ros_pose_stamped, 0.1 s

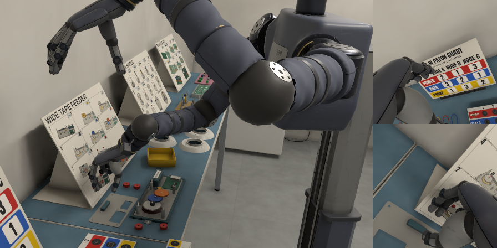R 547 -65 74, 0 0 -100, 95 -31 0, 31, tips 15 24 125, 24 70 126, 6 70 125, -10 39 66, -21 39 60. L 560 255 502, 0 0 -100, -100 0 0, 96, tips 15 12 123, 21 -106 124, 4 -106 125, -13 -107 122, -28 -104 102. Base. Camera 475 1068 699, -12 -93 -35, -99 10 7
right_pose: {position: {x: 0.5471, y: -0.0648, z: 0.0738}, orientation: {x: -0.809, y: -0.588, z: 0.000, w: 0.000}}
right_gripper: {position: 0.0312}
right_thumb: {thumb_x: 0.0148, thumb_y: 0.0240, thumb_z: 0.1247}
right_index: {index_x: 0.0237, index_y: 0.0702, index_z: 0.1256}
right_middle: {middle_x: 0.0063, middle_y: 0.0702, middle_z: 0.1254}
right_ring: {ring_x: -0.0100, ring_y: 0.0393, ring_z: 0.0657}
right_little: {little_x: -0.0211, little_y: 0.0386, little_z: 0.0596}
left_pose: {position: {x: 0.5604, y: 0.2546, z: 0.5024}, orientation: {x: 0.707, y: -0.707, z: 0.000, w: 0.001}}
left_gripper: {position: 0.0960}
left_thumb: {thumb_x: 0.0151, thumb_y: 0.0120, thumb_z: 0.1231}
left_index: {index_x: 0.0211, index_y: -0.1057, index_z: 0.1242}
left_middle: {middle_x: 0.0040, middle_y: -0.1062, middle_z: 0.1253}
left_ring: {ring_x: -0.0125, ring_y: -0.1069, ring_z: 0.1215}
left_little: {little_x: -0.0281, little_y: -0.1044, little_z: 0.1022}
base: {forward: 0.0000, left: 0.0000, turn_left: 0.000}

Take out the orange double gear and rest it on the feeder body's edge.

right_pose: {position: {x: 0.5345, y: -0.0696, z: 0.0736}, orientation: {x: -0.699, y: -0.715, z: 0.001, w: 0.000}}
right_gripper: {position: 0.0510}
right_thumb: {thumb_x: 0.0149, thumb_y: 0.0137, thumb_z: 0.1246}
right_index: {index_x: 0.0236, index_y: 0.0793, index_z: 0.1256}
right_middle: {middle_x: 0.0063, middle_y: 0.0803, middle_z: 0.1253}
right_ring: {ring_x: -0.0100, ring_y: 0.0402, ring_z: 0.0660}
right_little: {little_x: -0.0207, little_y: 0.0387, little_z: 0.0596}
left_pose: {position: {x: 0.5600, y: 0.2540, z: 0.5029}, orientation: {x: 0.707, y: -0.707, z: 0.001, w: -0.001}}
base: {forward: 0.0000, left: -0.0001, turn_left: 0.000}
